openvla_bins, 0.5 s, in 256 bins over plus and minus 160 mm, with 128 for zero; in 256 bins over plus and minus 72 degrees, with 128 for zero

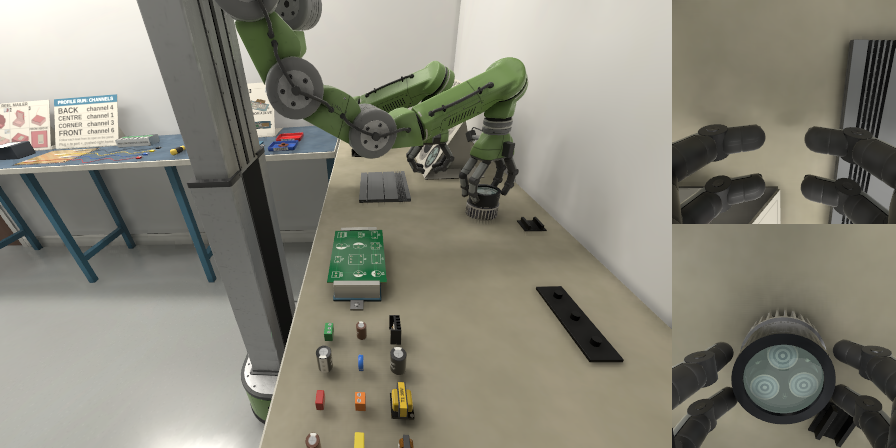R 377 -83 768, 8 86 51, 94 -24 24, 70, tips 19 -43 146, 18 43 146, -18 43 146, -18 -43 146. L 280 -159 921, 8 86 51, -99 1 14, 24, tips 18 20 130, 18 -20 131, -18 -20 131, -18 20 131. Base. Camera 413, -8 -86 -51

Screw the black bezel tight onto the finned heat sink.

128 128 128 120 45 79 142 128 128 128 128 128 128 128 128 128 128 128 128 128 128 128 128 128 128 48 128 128 128 128 128 128 128 128 128 128 128 128 128 128 128
